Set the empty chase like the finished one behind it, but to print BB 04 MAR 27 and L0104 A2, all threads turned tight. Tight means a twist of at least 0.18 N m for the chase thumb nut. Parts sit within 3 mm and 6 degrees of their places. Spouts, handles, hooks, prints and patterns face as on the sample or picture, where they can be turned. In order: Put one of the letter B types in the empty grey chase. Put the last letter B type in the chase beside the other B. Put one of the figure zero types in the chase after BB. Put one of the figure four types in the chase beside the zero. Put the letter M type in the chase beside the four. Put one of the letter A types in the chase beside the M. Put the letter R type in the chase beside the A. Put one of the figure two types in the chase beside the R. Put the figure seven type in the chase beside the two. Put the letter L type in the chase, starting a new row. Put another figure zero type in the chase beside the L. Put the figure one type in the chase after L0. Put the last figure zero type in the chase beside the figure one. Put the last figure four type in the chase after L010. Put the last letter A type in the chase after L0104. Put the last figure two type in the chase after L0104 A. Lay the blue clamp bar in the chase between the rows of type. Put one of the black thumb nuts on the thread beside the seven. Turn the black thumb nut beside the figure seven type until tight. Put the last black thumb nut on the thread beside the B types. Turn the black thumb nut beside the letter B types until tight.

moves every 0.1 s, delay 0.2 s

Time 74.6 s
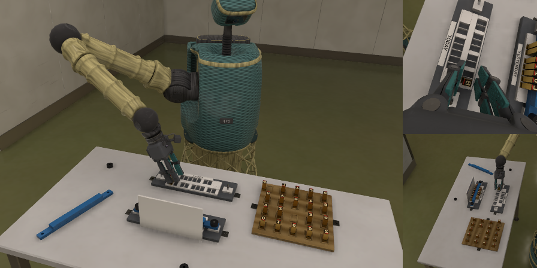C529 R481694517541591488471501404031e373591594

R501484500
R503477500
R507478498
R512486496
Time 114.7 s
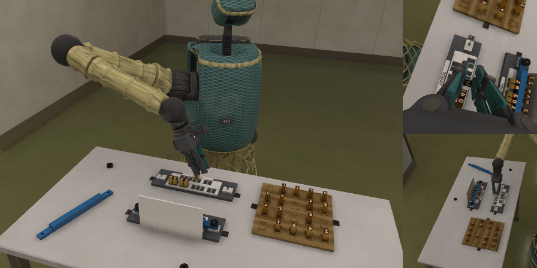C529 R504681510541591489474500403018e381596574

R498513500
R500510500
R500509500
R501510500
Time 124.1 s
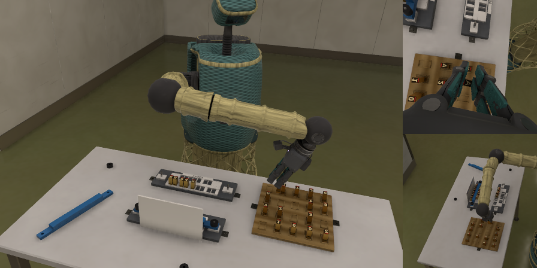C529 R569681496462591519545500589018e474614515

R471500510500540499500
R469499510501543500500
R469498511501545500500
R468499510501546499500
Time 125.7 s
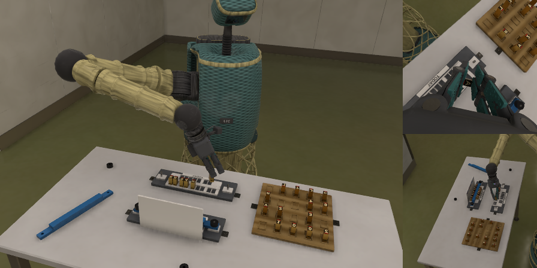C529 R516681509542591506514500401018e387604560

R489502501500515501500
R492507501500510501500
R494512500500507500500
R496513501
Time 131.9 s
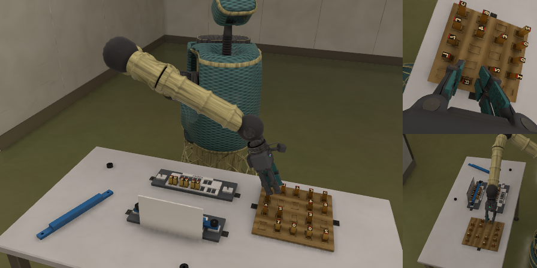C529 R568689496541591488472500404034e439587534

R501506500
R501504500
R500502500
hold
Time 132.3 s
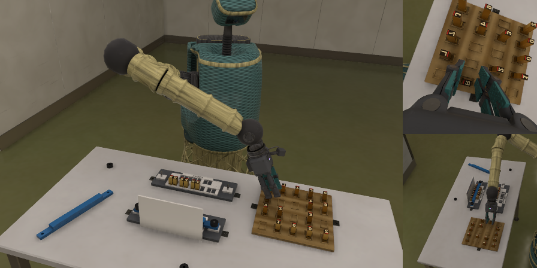C529 R568693496541591488472500404034e440588533

R500500501500500500466
hold
hold
hold
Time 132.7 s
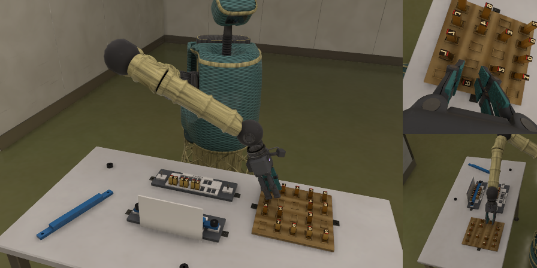C529 R568694496541591488472500404029e440589533

R500500500
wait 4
R500501499
hold
hold
R500494500e501494504
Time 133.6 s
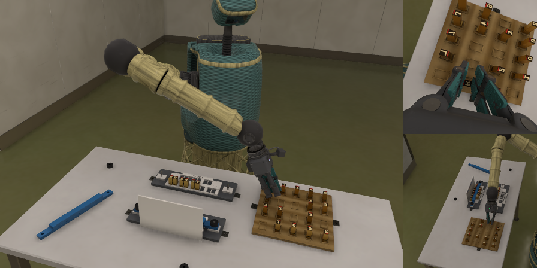C529 R568694496541591489472500404018e440589533

R500486500
R500475501
R498469501
R494476501
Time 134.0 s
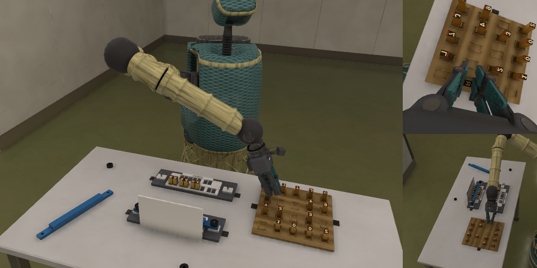C529 R568691496541591489472500404018e439587534

R489488502
R481496504
R473498506
R463499508
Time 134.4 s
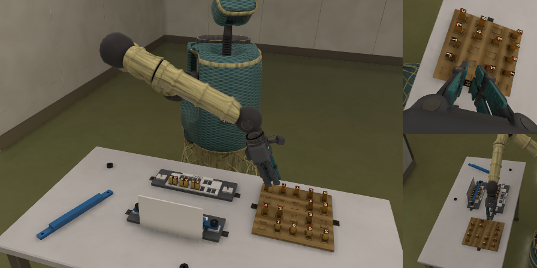C529 R565682496541591488472500404018e435585538

R455500510500499500500
R448500511
R444500512e449509529
R444500512
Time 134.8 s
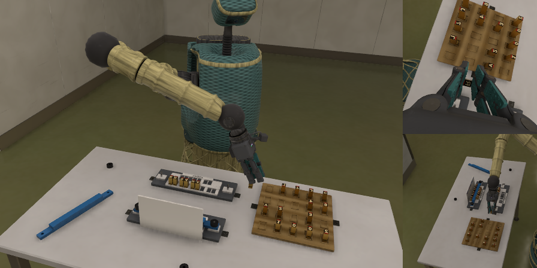C529 R550681500541590488473500404018e419587544

R448500511500499501500
R455500509
R462501508
R472500506
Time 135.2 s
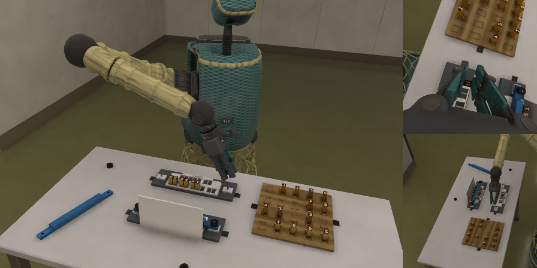C529 R526681505542590488473500404018e397592558

R481502504
R488507502
R492512501
R495513501
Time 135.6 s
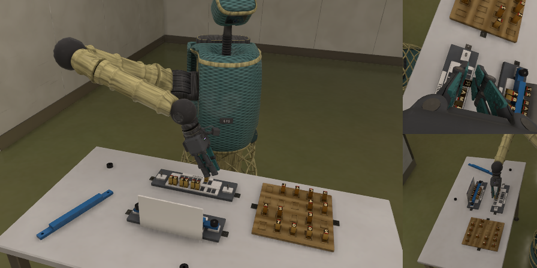C529 R513682508541590489474500403018e385597567

R498512501
R500511501
R500509500
R500507500
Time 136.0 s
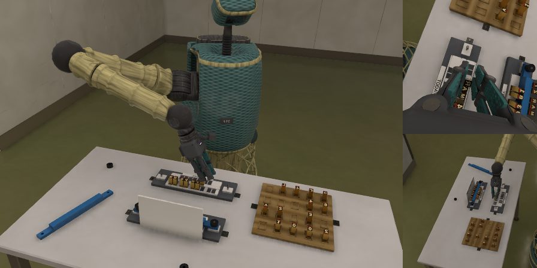C529 R510687508541591489474500403018e384600567

R500505500
R500503500
hold
hold
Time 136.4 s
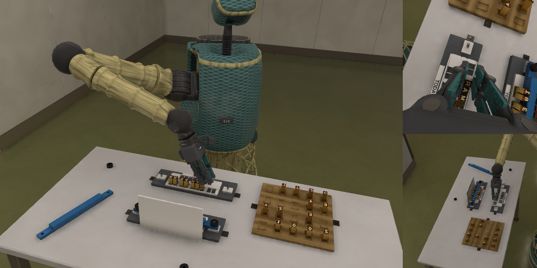C529 R510690508541591489474500404018e384601566

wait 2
R500501501
R500502501500501500500
R500503500
R500504500500501500500
R500504500
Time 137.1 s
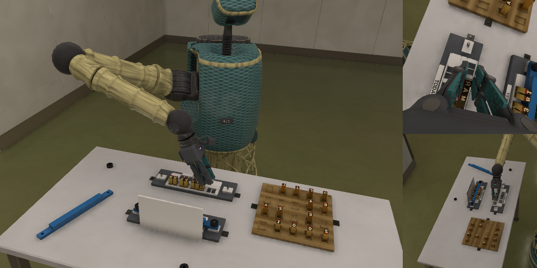C529 R510691508541591489473500404018e384601566

R500504500
R500503499
R500502499
hold
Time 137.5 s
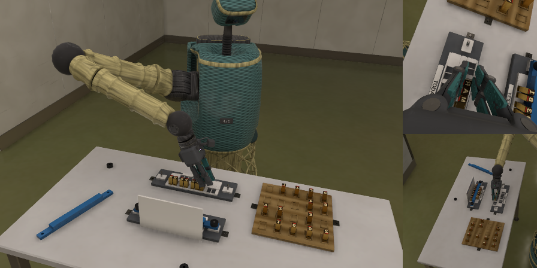C529 R510693508541590488472500404018e384601566

hold
R500503499500500500513
hold
hold
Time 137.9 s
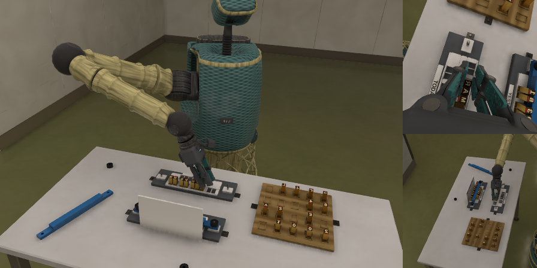C529 R510693508541590488472500404018e384602565

hold
R501496501
R500490501
R501483500
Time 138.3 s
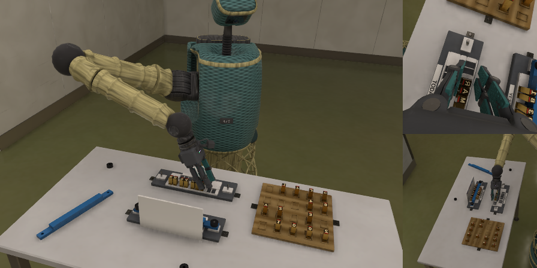C529 R510694508541590488472500404031e384602565

R502477499
R506478497
R511486494
R518494490
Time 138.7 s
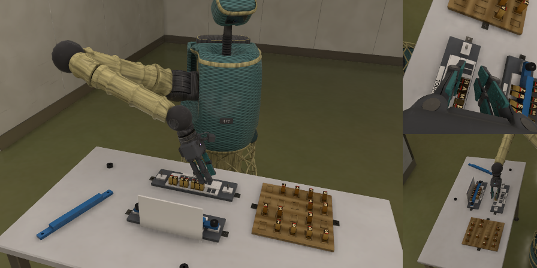C529 R510687508541590488472500404031e384600567

R525498485
R533499481500500499500
R539500477
R544500474499500499500
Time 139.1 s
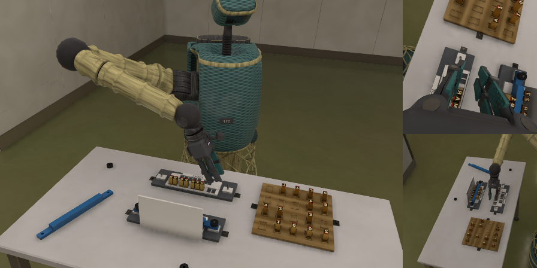C529 R519683502541590489473500404031e390596562

R549499471499500498500
R552499470499500498500
R553499468499500498500
R555500467499500498500
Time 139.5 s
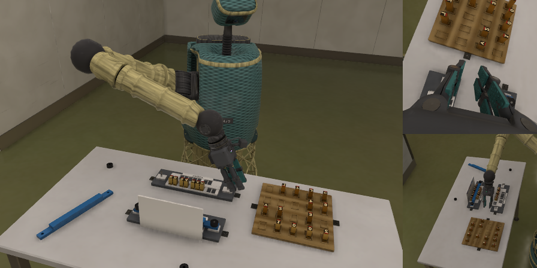C529 R538683491542590488473501404031e407593548

R556499467499500498500
R555500467499500498503
R554499467499500498500
R554499467498500498500e550510479
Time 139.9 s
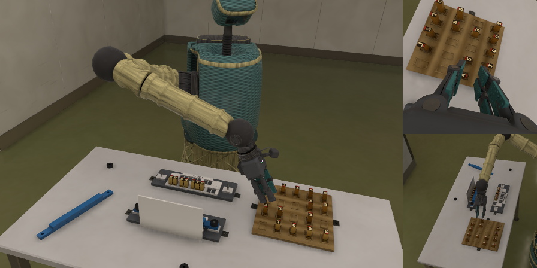C529 R562683476544589488473501404031e429595534

R553499468498500498500e552511481
R550500470499500498500e548514483
R544500473499500498500
R536502477
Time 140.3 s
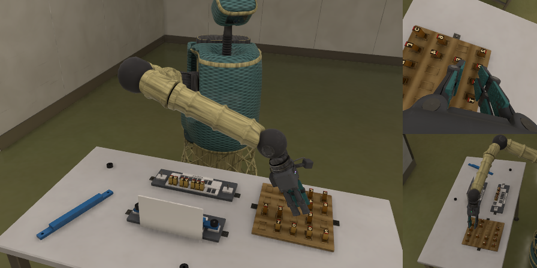C529 R585683462546588488474501404034e451600523

R530504481
R523505486499500499500
R516505490
R510503493
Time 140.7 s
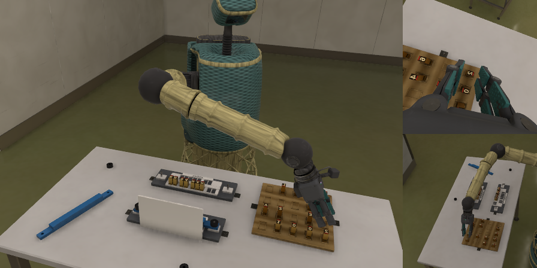C529 R600685453547587488474501403034e468607518

R505503496
R503503498
R501503499
hold
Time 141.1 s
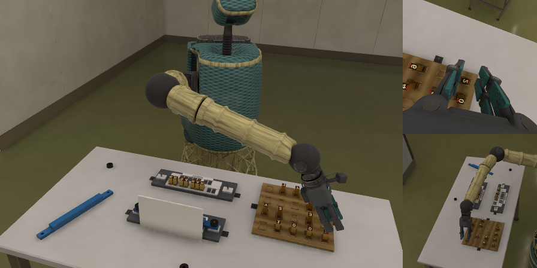C529 R604686451548587488474500403034e474610516

hold
hold
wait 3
R500503500500501500500
R501506500500502499500
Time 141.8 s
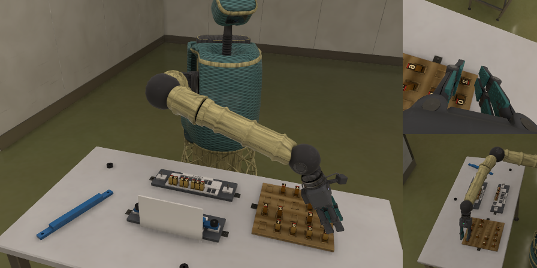C529 R604687450548587487474500403034e474611516

R501509501
R500510501
R500510500
R500509500
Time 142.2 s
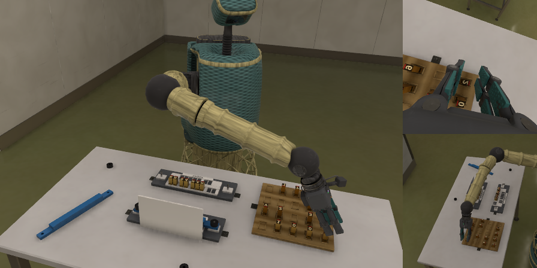C529 R604689450548586487472500404034e474611516

R500507500
R500504500
hold
R500500501500500501466
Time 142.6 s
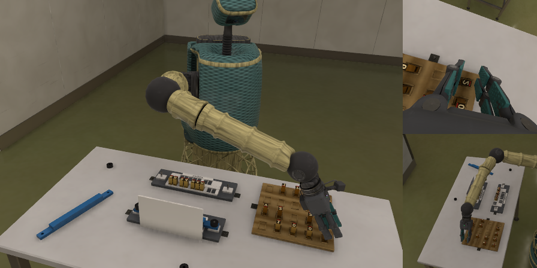C529 R604693450548586487472501404034e474613515

hold
hold
hold
hold
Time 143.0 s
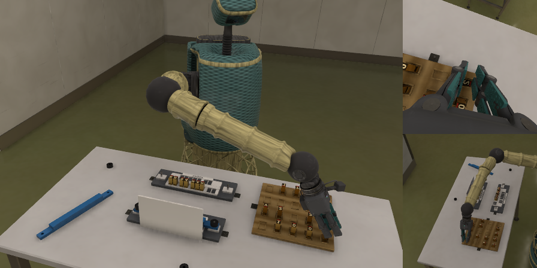C529 R604693450548587487472500404018e474613515

hold
R500493500
R500485500
R500474501e499486505
R500469501499499500500e498485506
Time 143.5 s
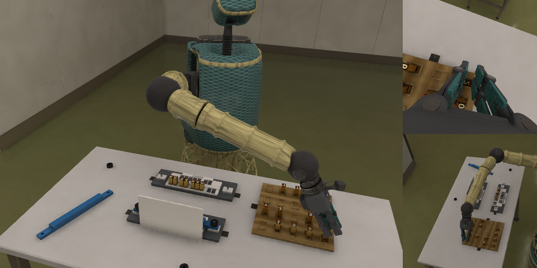C529 R604692450548587487472500404018e474613515

R496475503499496500500e493492503
R492487506500492500500e487502500
R486495509501486499500e481511497
R481499514501481500500e476519495
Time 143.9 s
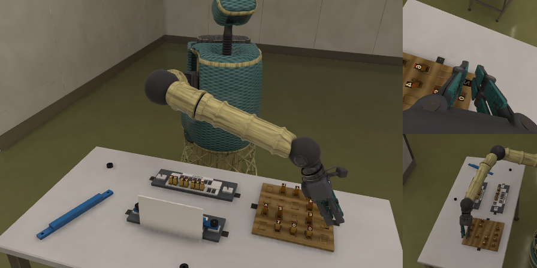C529 R603681451548587488476499403018e473608517

R475500519500474500500e471525494
R469500523500468500500e470527495
R462500527500462500500e470528496
R458500529501458501500e475527497
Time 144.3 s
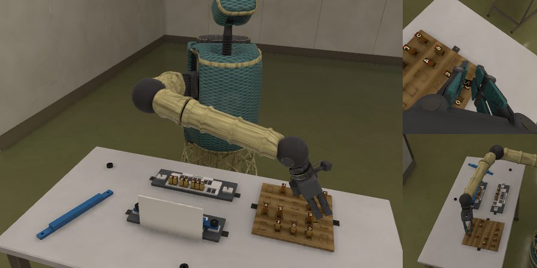C529 R594681458550587504508499400018e463615516

R455500530501456501500e480522498
R453501532501454501500e484518499
R452501532500453501500e487513500
R451500532500452501500e490507501
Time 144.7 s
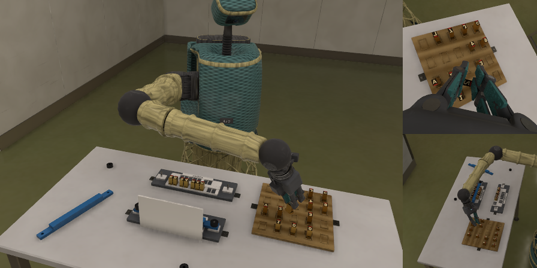C529 R576681471539587532565499424018e451625515

R450500531501452502500
R450500530501452502500
R450500528500452501500e487493505
R450500527500453501500e488468511
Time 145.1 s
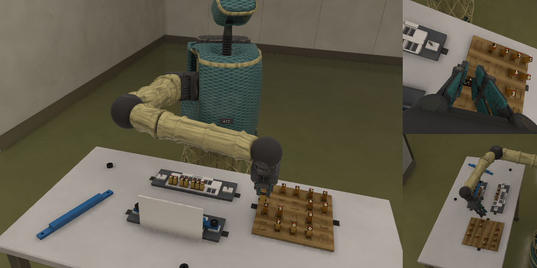C529 R555681484509587549599499483018e445629515

R451499527500453502500e490449517
R452498526500453502500e487453519
R455499524500456501500e485461519
R458500521500461501500e480474517
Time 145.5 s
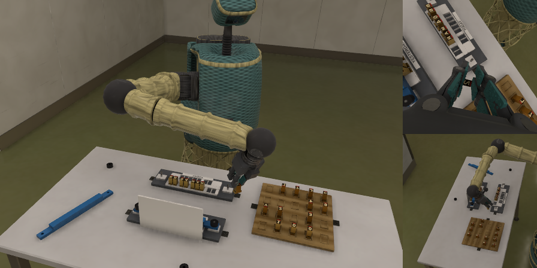C529 R533681496476587543587499550018e439618520

R465499517500466501500
R472500514500471501500
R479501510500478501500
R484502508500485501500e482517501
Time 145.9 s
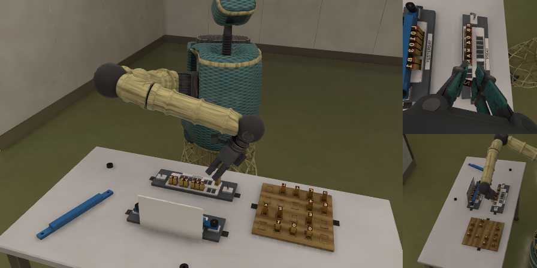C529 R517681505456587524547500588018e430607527

R490507505500491500500e483536494
R493513502500494500500e486541492
R497514501e495530493
R500511501500499501500
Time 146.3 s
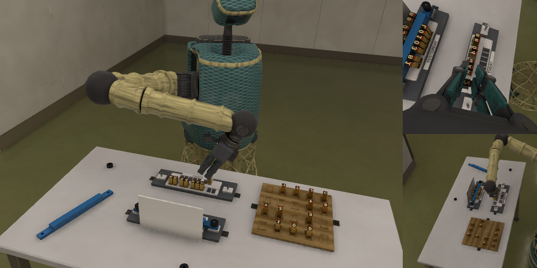C529 R511683508452587514528500596018e422614528

R501510501
R501510501
R500509500
R500506500e500496501
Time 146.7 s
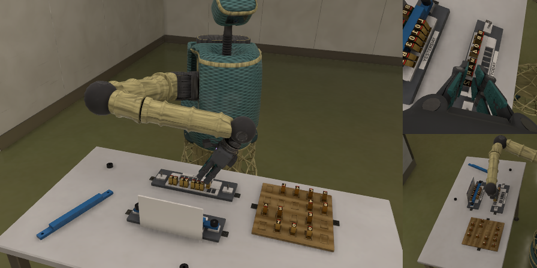C529 R510688508451586513526500597018e421622526

hold
hold
hold
hold
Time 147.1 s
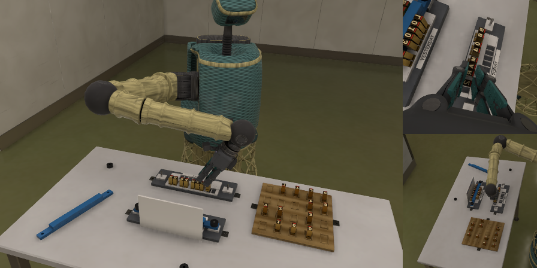C529 R510690508451586513526500597018e421622526

hold
R502500500500501500500e502496500
R502500500e503491501
R502500500500501500500e504487502
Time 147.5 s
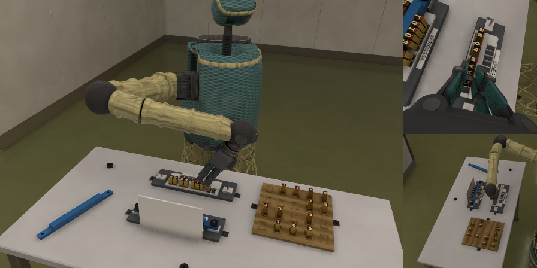C529 R510690508452587513526500596018e421622526

Re502487503
hold
hold
hold
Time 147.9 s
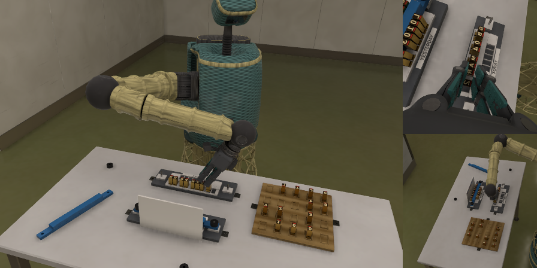C529 R511690508452587514528500596018e423617527

R501500501
R501501501
R501502500
R501503500
R500504500
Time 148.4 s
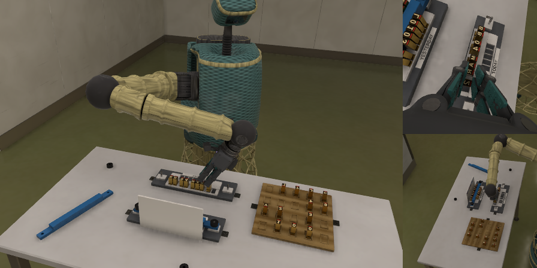C529 R511691508452587514528500596018e423617527

R500504500
R500505500
R500506499
hold
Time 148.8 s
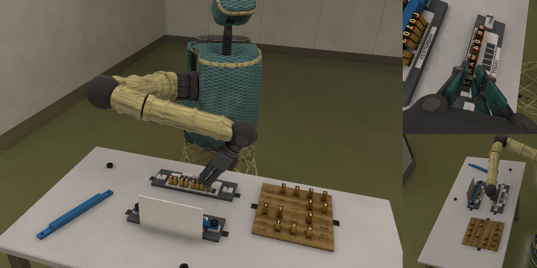C529 R511691508452587513528501596018e423617527

hold
R500503500
R500500500
R500498500
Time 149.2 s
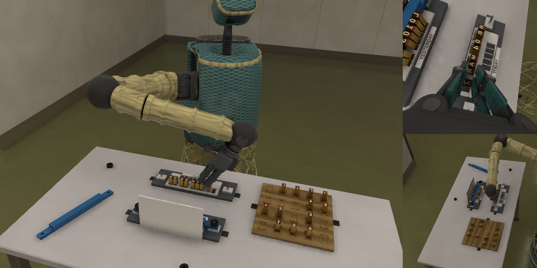C529 R511691508452586513528500596018e423617526

R500496501
R500496501
hold
hold
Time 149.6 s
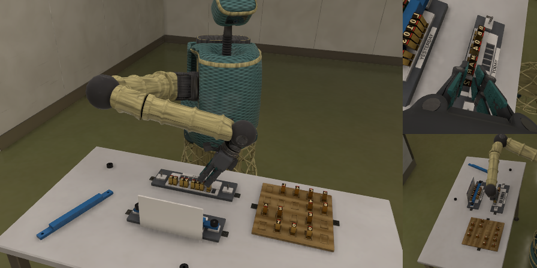C529 R511690508452587514527500596018e423617527

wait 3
R500501500500501500500
R500502500e500496501
R500503500e502494501
R501504500e502494501
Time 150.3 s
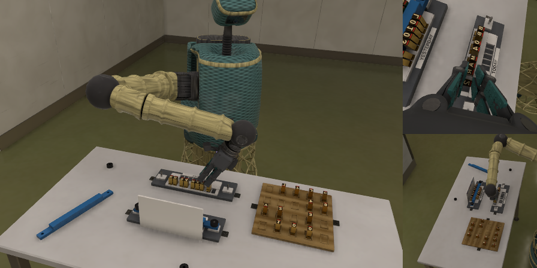C529 R511691508452587514528500596018e423617527

R501504500e501499500
R501505500
R500506499
hold
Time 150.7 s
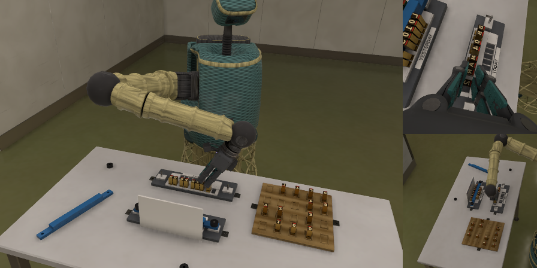C529 R511691508452586514529501596018e424614527

hold
R500502500
R501499500
R501497500
R500495501
R500496501
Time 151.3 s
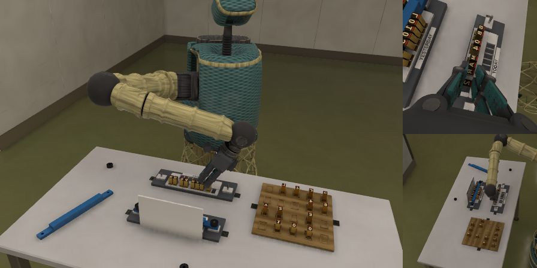C529 R511691508452586514528500596018e424614527

hold
hold
hold
hold
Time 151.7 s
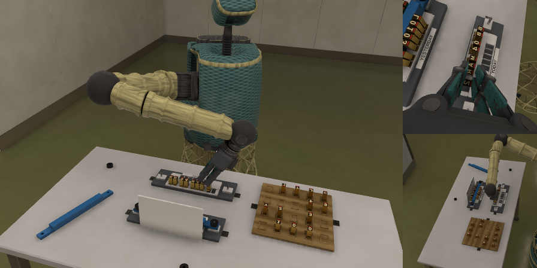C529 R511690508452587514528500596018e424614528

hold
R500501500
R500502500
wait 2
R501500501
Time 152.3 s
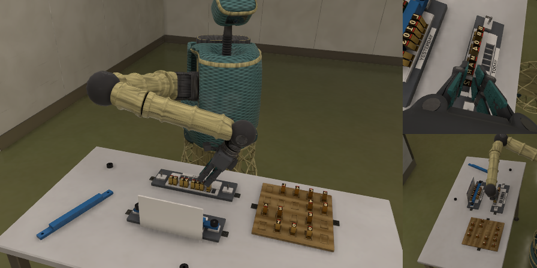C529 R511690508452587514528500596018e424614527

hold
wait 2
R500500500
R500501500
hold
